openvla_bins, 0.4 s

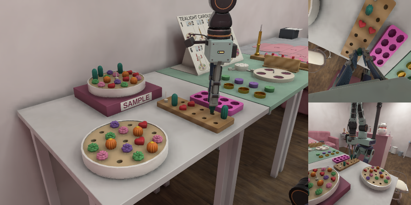R 182 -15 758, 1 91 41, 5 -41 91, 18. Camera 377, -2 -91 -41

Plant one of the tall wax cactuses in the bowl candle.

63 112 97 128 128 128 25
